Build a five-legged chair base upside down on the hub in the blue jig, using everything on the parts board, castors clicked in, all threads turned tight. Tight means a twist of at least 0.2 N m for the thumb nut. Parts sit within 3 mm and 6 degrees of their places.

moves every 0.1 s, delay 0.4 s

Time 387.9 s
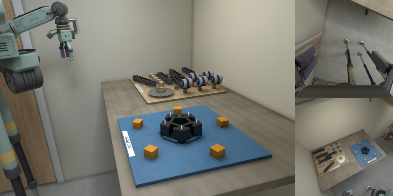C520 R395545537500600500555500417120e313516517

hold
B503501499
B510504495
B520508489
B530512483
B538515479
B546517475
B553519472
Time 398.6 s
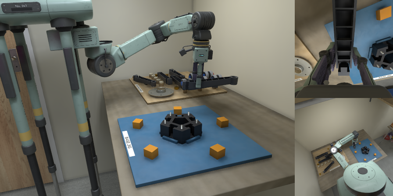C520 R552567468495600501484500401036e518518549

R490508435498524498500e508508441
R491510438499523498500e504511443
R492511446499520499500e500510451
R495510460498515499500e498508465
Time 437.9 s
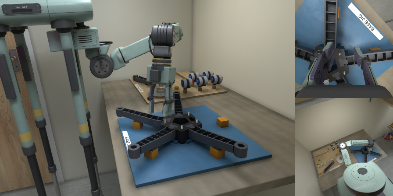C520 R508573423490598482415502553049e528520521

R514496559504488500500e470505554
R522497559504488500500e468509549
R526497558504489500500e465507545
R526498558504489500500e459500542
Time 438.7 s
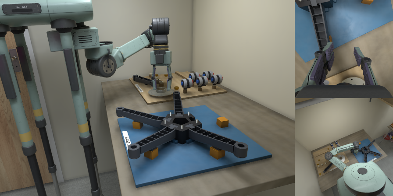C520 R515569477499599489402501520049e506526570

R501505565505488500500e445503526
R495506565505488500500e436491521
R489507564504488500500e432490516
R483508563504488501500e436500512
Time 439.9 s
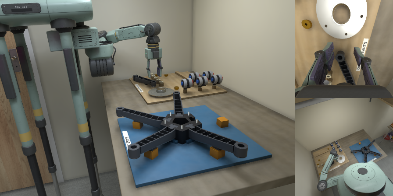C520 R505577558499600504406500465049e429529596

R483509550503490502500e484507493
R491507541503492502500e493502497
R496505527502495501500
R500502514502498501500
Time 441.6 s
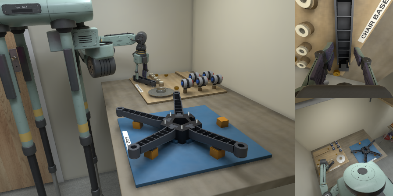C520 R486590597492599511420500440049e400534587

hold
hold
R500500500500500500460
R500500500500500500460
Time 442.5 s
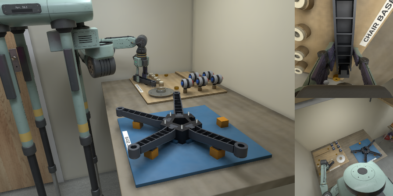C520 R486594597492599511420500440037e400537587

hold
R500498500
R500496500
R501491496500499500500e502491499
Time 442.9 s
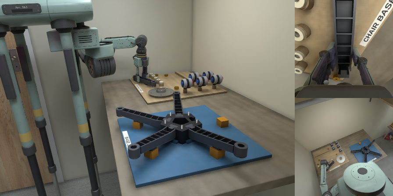C520 R486594597492599511420500440036e400537587

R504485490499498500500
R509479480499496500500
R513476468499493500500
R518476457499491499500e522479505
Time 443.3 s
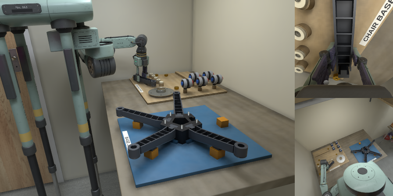C520 R486592596492599511420500440035e400537587

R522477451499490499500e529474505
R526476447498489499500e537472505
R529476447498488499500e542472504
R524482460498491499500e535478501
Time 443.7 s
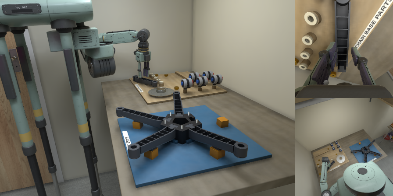C520 R491583585492599509425500434037e404531588

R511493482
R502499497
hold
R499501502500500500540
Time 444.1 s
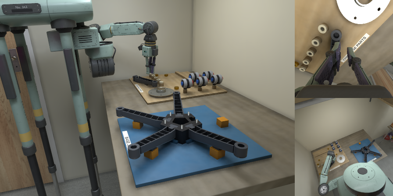C520 R502573563492599507437501422011e420518590

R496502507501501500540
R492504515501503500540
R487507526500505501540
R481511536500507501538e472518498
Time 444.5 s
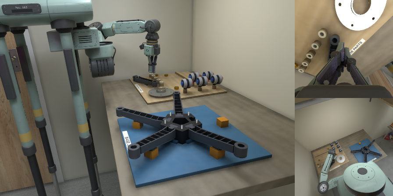C520 R503572561492600506438500421000e424516590

R477515544501509501500e467519495
R476517546501509501500e468521494
R478517541501508501500e474519494
R482515533501506501500
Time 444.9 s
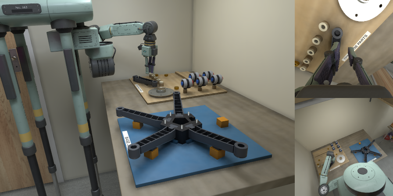C520 R499574570492599507434500425025e419520590

R488511523501504501500
R494507513501503500500
R498503505501501500500
hold
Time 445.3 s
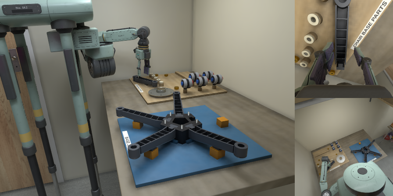C520 R489582588492599509425500434050e405529588

hold
hold
R500502500
R500505501
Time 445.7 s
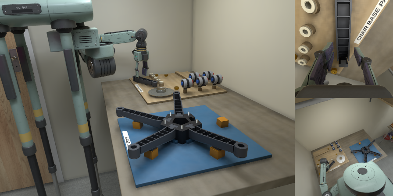C520 R486584593492599510423500436050e401532587

R500511501
R501515501
R501516501
R500514501
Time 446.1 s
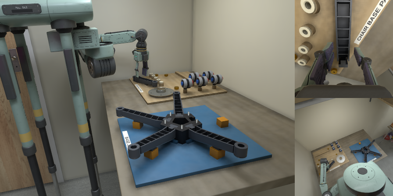C520 R486585593491599510423500436050e401532587

R499511500e500503500
R500506500e498498499
R500502500e501500500
Re500501500
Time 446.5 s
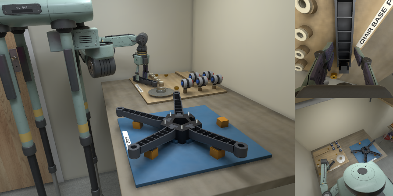C520 R486591594491599510423500436050e401536588

hold
hold
R500500500
hold
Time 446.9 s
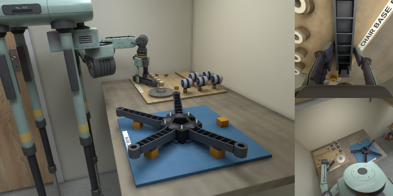C520 R486593594491599510423500436050e401536588

hold
R499500500
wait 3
R500500500500500500460
R500500500500500500460
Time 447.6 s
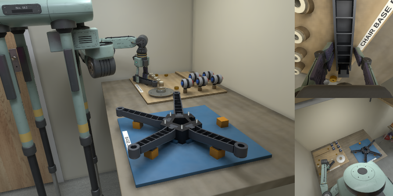C520 R486593594492599510423500436050e401536588

R500500500500500500460
R500500500500500500460
R500500500500500500464
hold
hold
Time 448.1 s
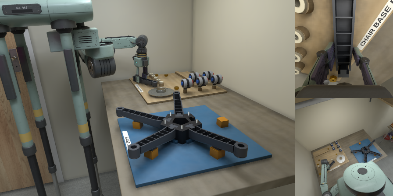C520 R486593594492599510423500436039e401536588

hold
R500499500
R500496500
R502491496
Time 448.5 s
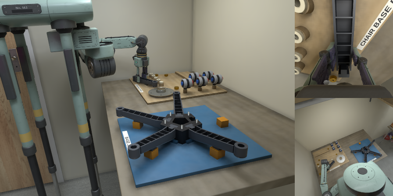C520 R486593594492599510423500436036e401537588

R504485491500499500500
R508479481500496500500
R513475469499493499500e516481503
R518474460499492499500e523478505
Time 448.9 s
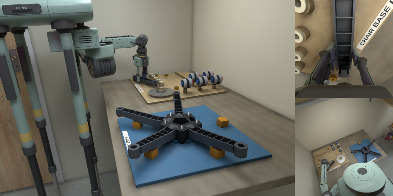C520 R486592594491599510423500436035e401536588

R522474453499491499500e531476506
R526474449499490499500e539472505
R530475449498489499500e544469502
R532478452498489499500e548475502
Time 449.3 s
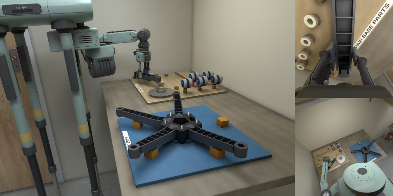C520 R491583583492599509428500431035e405531589

R534480450498489499500e556487505
R532486448498489499500e557493503
R529491446498488498500e558497499
R525495443499488498500e559502497
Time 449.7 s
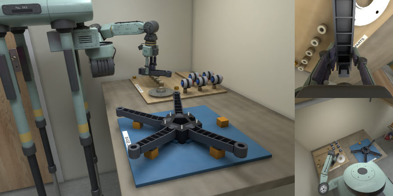C520 R503572562491599507440501420035e421518591

R520497441499488498500e558501492
R517498438499488498500e560502488
R513499439499489498500e558503483
R513500439498489498500e559506478
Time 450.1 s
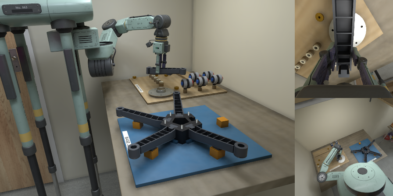C520 R516566538492600504455500411035e447513591

R516501439498488498500e560508472
R520501441499488498500e557504466
R523502440499488498500e555505459
R524503442499488498500e549506457
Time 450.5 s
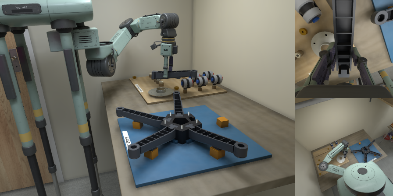C520 R523566511494600503471501404035e474513586

R525504442499488498500e546510454
R525505441499488498500
R525506441499488497500
R525507443500489497500
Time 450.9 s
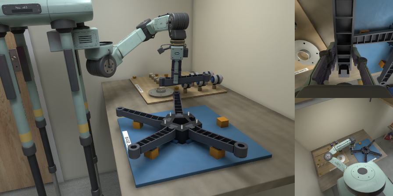C520 R532567485495600501489501401035e499515570

R526508443500489497500
R524510447499489497500e522514450
R521512453499490498500
R516512466499493498500
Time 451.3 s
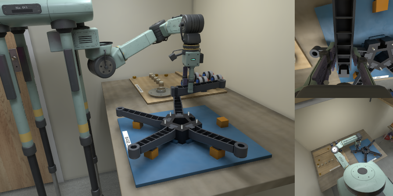C520 R543569459497600500507501400035e517517548

R511510479500495498500
R507506490
R504502497
hold
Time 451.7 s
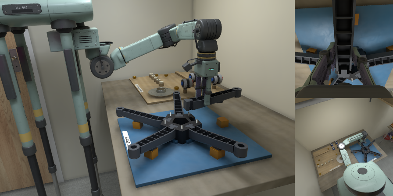C520 R552574437498600500522501402035e527521525

hold
hold
R501502500
R501503500499500500500
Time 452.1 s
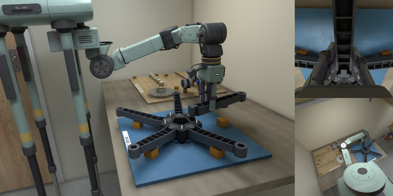C520 R554576433500600500525500403035e529523519

R501504500
R501503501
R501502500500500499500
R500500500
hold
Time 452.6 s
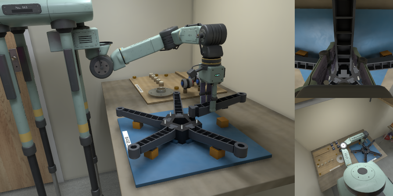C520 R555577433500600499525499403035e529524519

hold
R500501500
R500503500
R500506500
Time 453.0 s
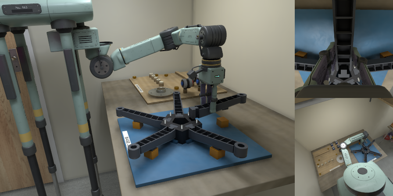C520 R555578433501600499525499403035e529524520

R500508500
R500511500
R500515500e501504501
R500516500
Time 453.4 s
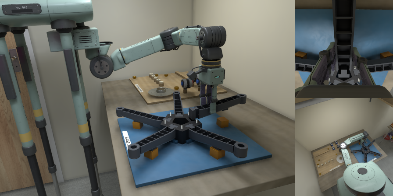C520 R555579433501600499525499403035e529525520

R500514501
R500510500
R501506500
hold
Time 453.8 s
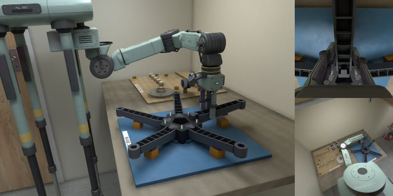C520 R555585433500600499525499403035e530527520

hold
R500501500500500500532
hold
hold
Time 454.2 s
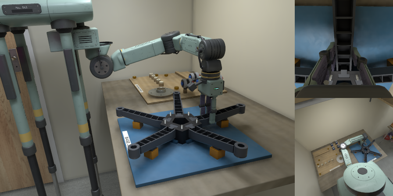C520 R555589433501600499525499403035e530529520

hold
hold
hold
hold
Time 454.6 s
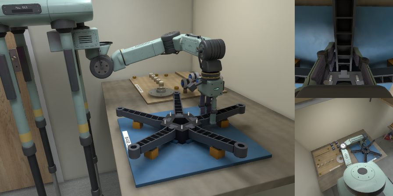C520 R555589433501600499525499403046e530529520

hold
R500499500
R500496500
R500492501
R500485501
R500479502
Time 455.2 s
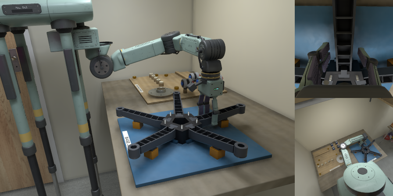C520 R555589433501600499525499403068e530529520

R497476509e495486508
R493476520e492484519
R488481533e490488532
R483486544e487492544
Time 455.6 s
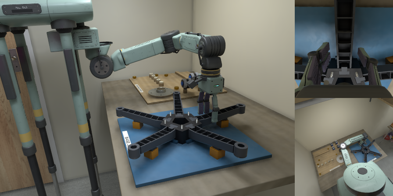C520 R555585433501600499525499403068e530528520

R481490553e482494552
R479492557500499501500e477497554
R478494559e473500555
R478496559e469502553
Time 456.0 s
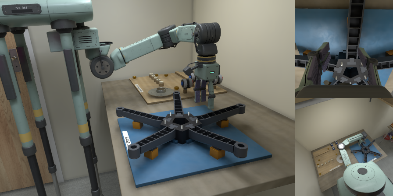C520 R552575441501600499525499403068e527522529

R478497560501500501500e465505552
R478499559e462508549
R478501560e457511548
R478504560e453515545
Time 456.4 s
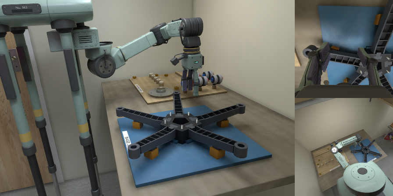C520 R543571465501600498526498403068e516521553

R479508558e451519541
R479512558e443511536
R479516557e436506532
R479520556501499501500e439514526
